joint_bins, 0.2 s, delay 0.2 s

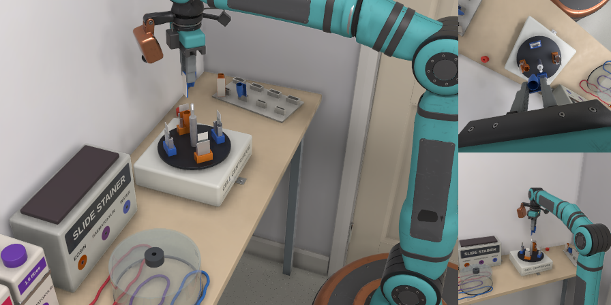R joints 14 0 88 1 91 -47, 638 -143 273, 2 1 -100, -54 84 -1, 24. Camera 343 1014 943, 14 -79 -60, -99 -17 0

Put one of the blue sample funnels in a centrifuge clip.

125 129 136 128 120 131 0
